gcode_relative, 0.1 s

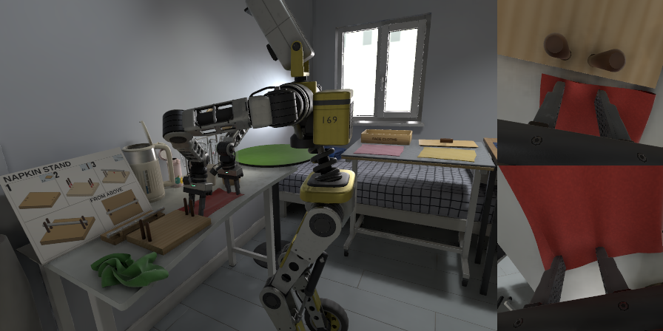R 385 -112 765, -3 -14 -99, 98 -19 0, 40. L 430 131 766, 5 25 -97, 98 -19 0, 39. Base. Camera -188 1001 1240, 39 -88 -28, -92 -38 -7

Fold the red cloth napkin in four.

G4 P0
